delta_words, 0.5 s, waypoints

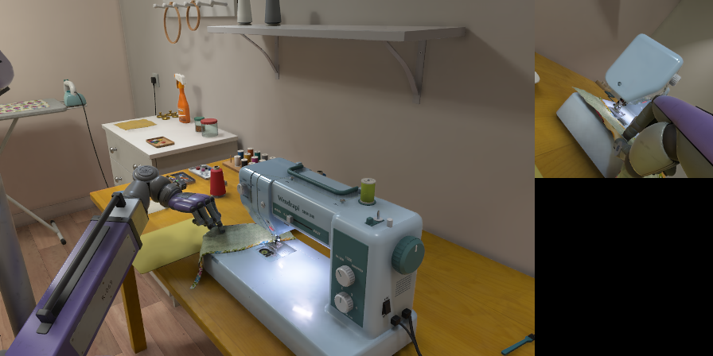R -140 510 940, 49 83 -27, 73 -56 -40, 0, tips 20 52 117, 16 63 122, 6 36 86, -8 30 75, -17 31 67. Camera 579, -1 37 93, 100 2 0

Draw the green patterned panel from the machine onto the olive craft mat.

R left 46 down 6 away 64 tipaway 2 ccw 8 tipleft 5t499518490i505471489m500498496r500498493l502499492
